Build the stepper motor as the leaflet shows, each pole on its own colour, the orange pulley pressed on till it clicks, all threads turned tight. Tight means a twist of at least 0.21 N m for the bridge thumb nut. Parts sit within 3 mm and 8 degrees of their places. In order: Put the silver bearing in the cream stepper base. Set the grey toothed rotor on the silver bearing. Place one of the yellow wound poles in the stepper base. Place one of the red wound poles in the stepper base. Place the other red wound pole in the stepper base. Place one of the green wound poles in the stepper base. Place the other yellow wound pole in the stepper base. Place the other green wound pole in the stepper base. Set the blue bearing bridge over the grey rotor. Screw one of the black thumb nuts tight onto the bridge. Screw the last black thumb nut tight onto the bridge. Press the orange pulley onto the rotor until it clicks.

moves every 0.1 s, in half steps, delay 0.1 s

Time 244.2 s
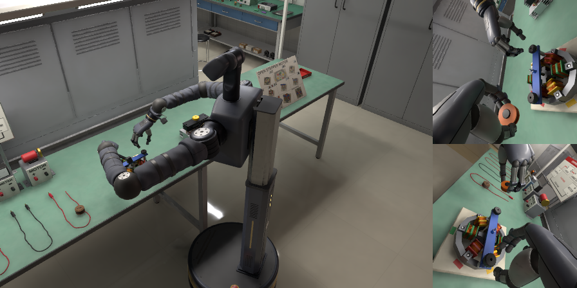C536 R404769617493600500413494451034t514523624i524571625m506572625r490540565l479539559e483728689 L372761576456587522488518402033t515478624i524430625m506429625r490457556l478459551e423708472

R508450528498510524500 L516506562528462486500e498580526
R510438536498514526500 L524510564528456482500e502596536
R514426542498516528500 L530512566526454478500
R518418544498518526500 L532512558514456466500
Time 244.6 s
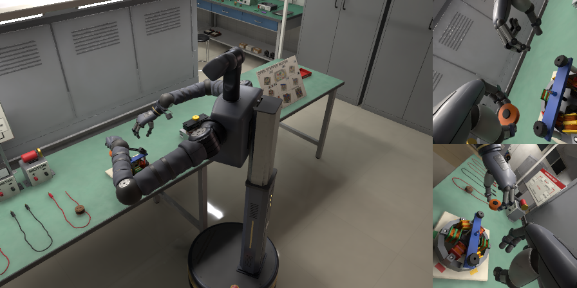C536 R405755624472596501412475459034t515523624i524571625m506572625r490540566l478539560e493726696 L377762591459587526524538410033t515478624i523430625m506429625r490457556l478459551e422729481

R518414546498518520500 L534510546498462456500
R518412546498518512500e528462526 L534508532486468454500
R520412546498518504500e520454522 L532506518478472456500
R520412544498518502500e518452520 L528504508476478462500
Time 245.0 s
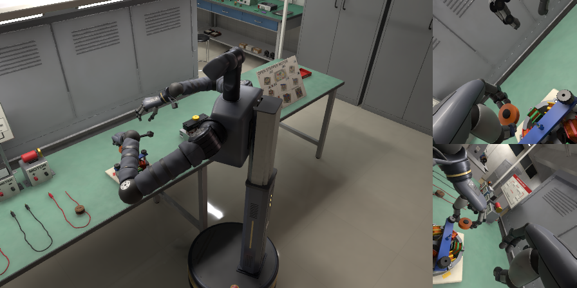C536 R408739633461592503412463471034t515523624i524571625m506572625r490540566l478539560e499721700 L384765600479596517554526420033t515478624i523430625m506429625r490457556l478459551e418734492

R522412544498518504500 L522502500478486472500
R524412546498518504500 L514510498486492484500
R526414548498518502500 L504520500
R528416548498518502500 L500520500
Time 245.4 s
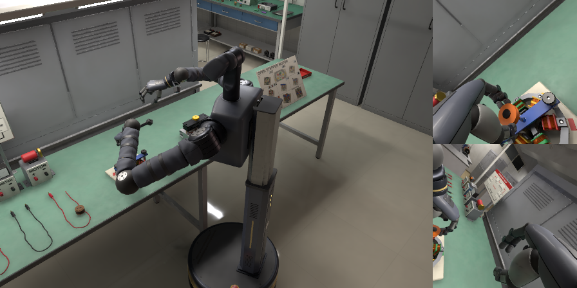C536 R414717645459591508409460485034t515523624i524571625m506572625r490540566l478539560e504709705 L390767600500600500567500426033t515478624i523430625m506429625r490457556l478459551e414732502

R530418548500516500500 L498512498
R534420550500516498500 L500506498
R536424552498518498500
R540434552498518500500e534462508
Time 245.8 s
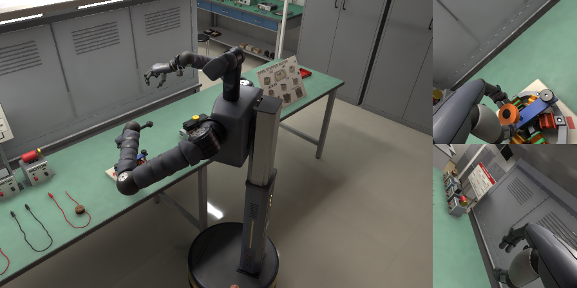C536 R421699656460591512408460498034t515523624i524571625m506572625r490540566l478539560e509700707 L390770600500600500567500426033t515478624i523430625m506429625r490457556l478459551e415733502

R544450550500516500500
R542476542500512502500
R536498530498508504500
R520506516
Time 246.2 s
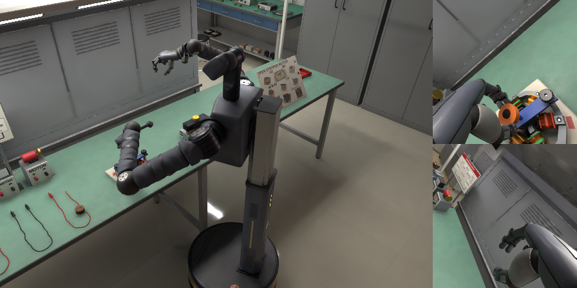C536 R430690666460590516409459508034t515523624i524571625m506572625r490540566l478539560e520697709 L390769600500600500567501426033t515478624i524430625m506429625r490457556l478459551e415733502

hold
hold
hold
hold
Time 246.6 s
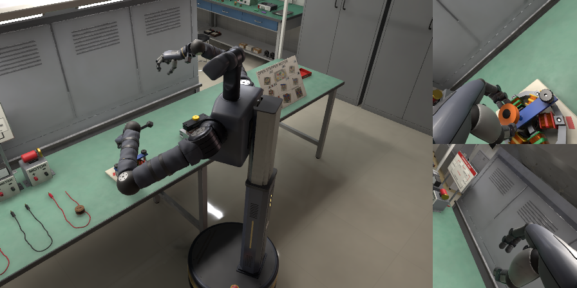C536 R432691667460590516410458509034t515523624i524571625m506572625r490540566l478539560e521698709 L390770600500600500567500426033t515478624i524430625m506429625r490457556l478459551e415733502

hold
L500498502t500479495
L500498502
L500498500
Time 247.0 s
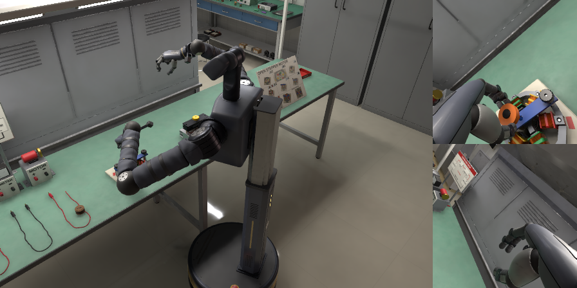C536 R432691668460590516410458509034t515523624i524571625m506572625r490540566l478539560e521698709 L390769600500600500567501426033t514478624i523430625m506429625r490457556l478459551e415733502

hold
hold
hold
L504512502t503479495i499510497
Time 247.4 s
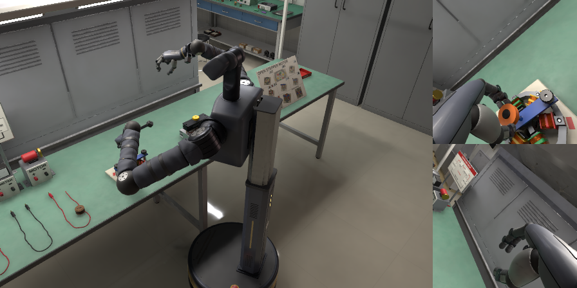C536 R432691667460590516410458509034t515523624i524571625m506572625r490540566l478539560e521698709 L390769600500600500567501426033t514478624i523430625m506429625r490457556l478459551e415733502

L508524504498500500500
L506522502
L502516500
L500510500
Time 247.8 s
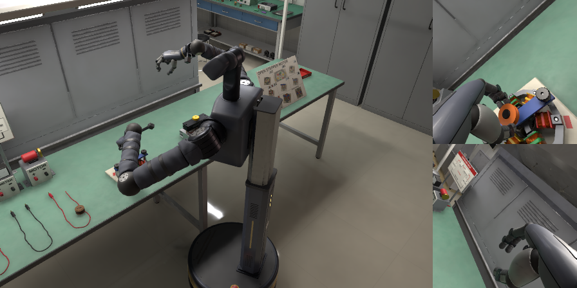C536 R432691667460590516410458509034t515523624i524571625m506572625r490540566l478539560e521698709 L391774600500600499567500426033t514478624i524430625m506429625r490457556l478459551e416735502

L498506500
L498504500
L498504500
L498504500
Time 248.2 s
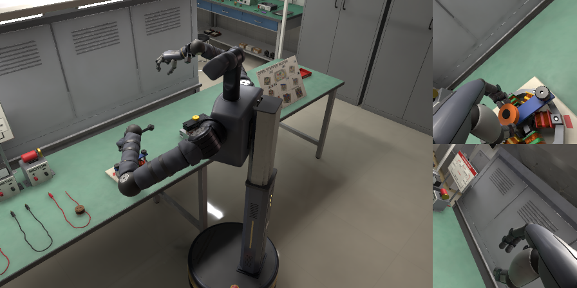C536 R432691667460590516410458509034t515523624i524571625m506572625r490540566l478539560e521698709 L391775600500600500567500426033t514478624i524430625m506429625r490457556l478459551e416735502

L498504500
L500506500
L502508500
L502508500
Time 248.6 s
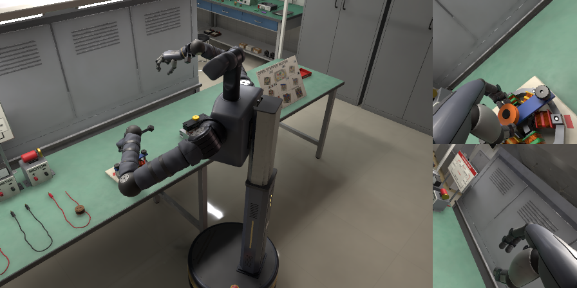C536 R432691667460590516410458509034t515523624i524571625m506572625r490540566l478539560e521698709 L390776600500600499567500426033t514478624i524430625m506429625r490457556l478459551e416736502

L502508500
hold
hold
L500504500t504475493i498512497m500511497
Lt506462486i498519495m499517494r500500501
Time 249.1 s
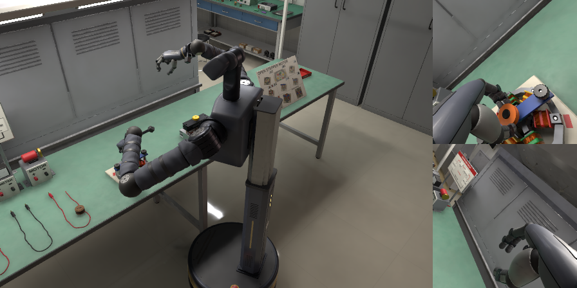C536 R432691667460590516410458509034t515523624i524571625m506572625r490540566l478539560e521698709 L391777600499600500567500426033t514478624i524430625m506429625r490457556l478459551e416736502

L500508500t506459483i498521493m499519492
L500510500t506458483m499520493
L500516498i497522493r500500499
L500520498
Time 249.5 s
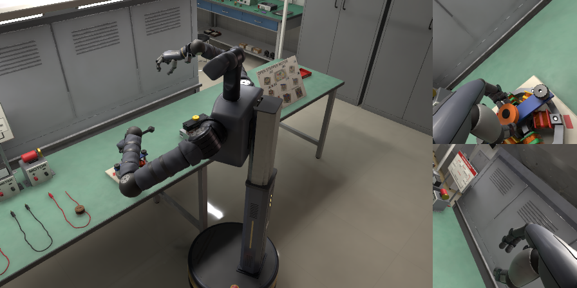C536 R432691667460590516410458509034t515523624i524571625m506572625r490540566l478539560e521698709 L391777601499600500567500426032t515477624i524431625m505430624r490457556l478459551e416736502

L500526498
L500534498
L500540498t505458482i497520494
L500542498
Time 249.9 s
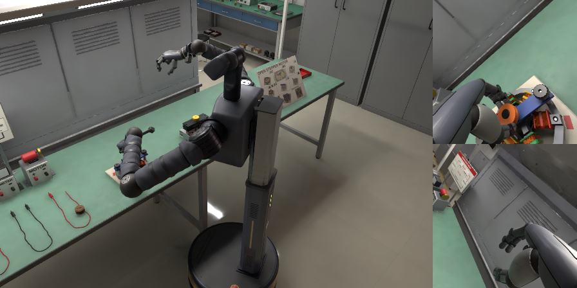C536 R432691667460590516410458509034t515523624i524571625m506572625r490540566l478539560e521698709 L391778601498600501567502426031t515477624i524431625m505430624r490457556l478459551e417737502

L502542496
hold
L500540494
hold
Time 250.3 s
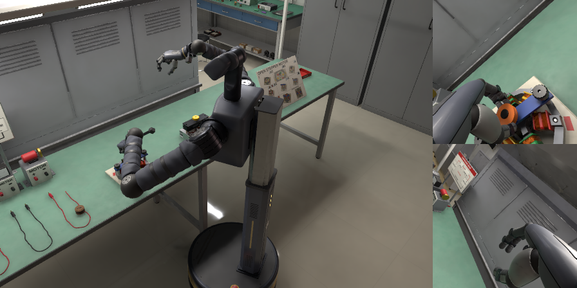C536 R433691667460590516410458509034t515523624i524571625m506572625r490540566l478539560e521698709 L391778601498600501567503426031t515477624i523431625m505430624r490457556l478459551e417738503

L500538494
L500524494
L500510494
L500504496
L500498496
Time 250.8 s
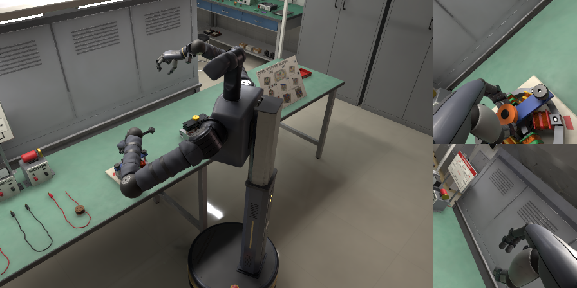C536 R432691667460590516410458509034t515523624i524571625m506572625r490540566l478539560e521698709 L391778601499600501567501426031t515477624i523431625m505430624r490457556l478459551e417737502

L502494496
L502490498e492488500
hold
hold
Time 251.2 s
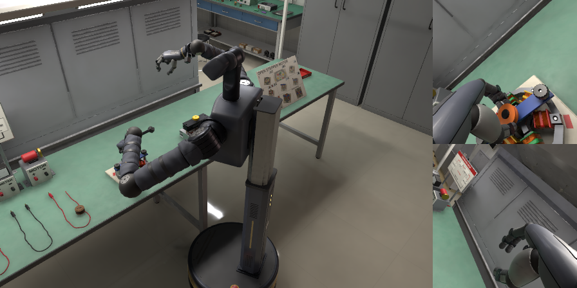C536 R432691668460590516409458509034t515523624i524571625m506572625r490540566l478539560e521698709 L390777601499600500567501426031t516477624i523430625m505430625r490457556l478459551e416736502

L502494498
hold
hold
L502500500
L502504500
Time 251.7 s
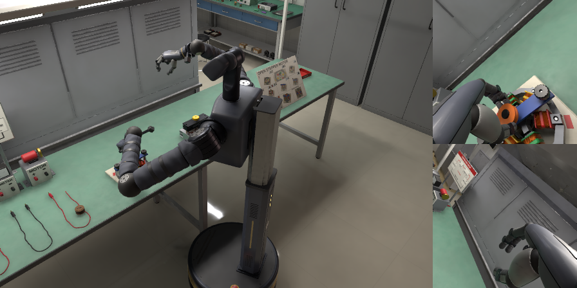C536 R431691668460590516410458509034t515523624i524571625m506572625r490540566l478539560e521698709 L390777601499600500567501426031t516477624i523430625m505430625r490457556l478459551e416736502

hold
L502500498
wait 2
L502498498t501478494i499511498m501510497
L502496498t500499500i500501500m500501500
Lt500501500i500499500m500499500
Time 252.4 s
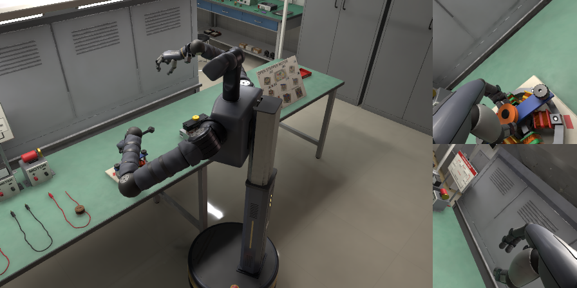C536 R432691668460590516410458509034t515523624i524571625m506572625r490540566l478539560e521698709 L391778601499600500567501426032t516477625i523430625m505429625r490457556l478459551e416736502

Lt500502500i500497500m499497500
L500496500t500502499i500496500m500497500
L500496500t500509499i500492500m500493500r500501502l500501501
L500492500i500492500m501492500r500503503l500502505
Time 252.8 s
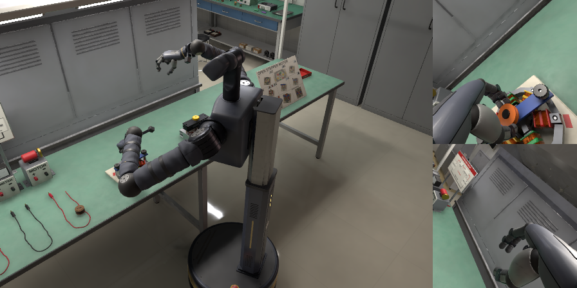C536 R432691667460590516410458509034t515523624i524571625m506572625r490540566l478539560e521698709 L391777600500600500567500426040t516481624i523426625m505426625r490457556l478459551e416736502

L500486500t499505500i500497500m501496500r500502506
L500472500t499500500m501500500r500501504
L500460494502500502500l501500502
L504462466514498506500r500500502
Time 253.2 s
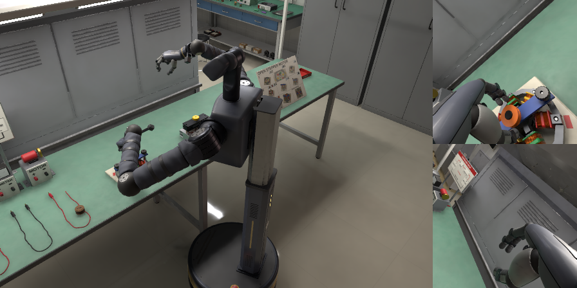C536 R432691667460590516410458509034t515523624i524571625m506572625r490540566l478539560e521698709 L391772600499600500567500426051t515487624i523421625m506420625r490460561l478461556e415734502

L504470434528496510500l501500502
L502474406528490520500r500500502l500500502
L498470396522484528500r500500502
L498470404514484532500r500500502l500500502
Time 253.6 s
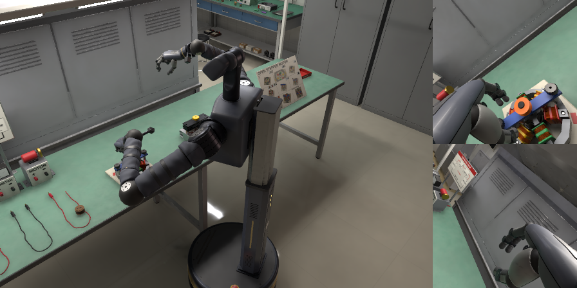C536 R432691667460590515410458509034t515523624i524571625m506572625r490540566l478539560e521698709 L391766588490598515569518430050t515486624i523421625m506421625r490460563l479461558e422732484

L498472416506484532500r500500502
L498476432500486526500
L498482450498488520500
L498490472498494512500
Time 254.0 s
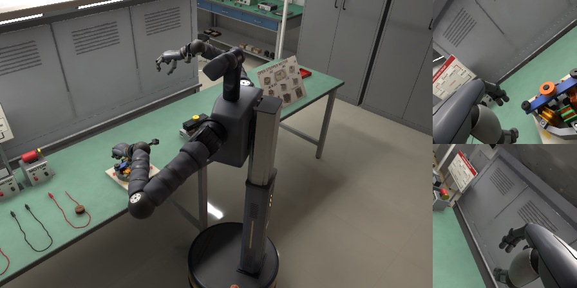C536 R432691668460590515410458509034t515523624i524571625m506572625r490540566l478539560e521698709 L389759568464592518570539440050t515486624i523421625m506421625r490460566l479461560e436725464

hold
hold
hold
hold
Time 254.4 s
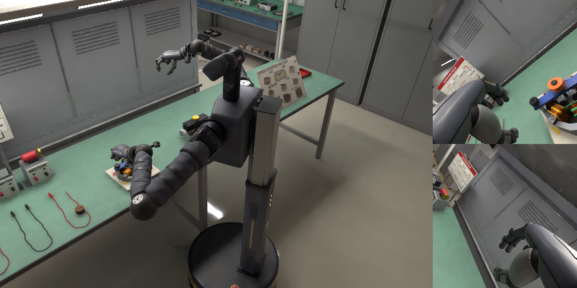C536 R432691667460590516410458509034t515523624i524571625m506572625r490540566l478539560e521698709 L389758566461590517569541441050t515486624i523421625m506421625r490460566l479461560e437725463

hold
hold
hold
hold
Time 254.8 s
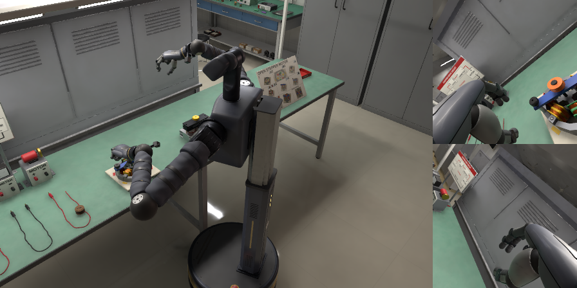C536 R432691667460590516410458509034t515523624i524571625m506572625r490540566l478539560e521698709 L389758566461590517570541441050t515486624i523421625m506421625r490460566l479461560e437725463

hold
hold
hold
hold
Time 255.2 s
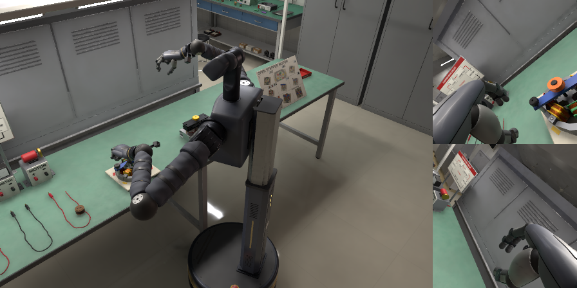C536 R432691667460590516410458509034t515523624i524571625m506572625r490540566l478539560e521698709 L389758566461590517570541441050t515486624i523421625m506421625r490460566l479461560e437725463

done
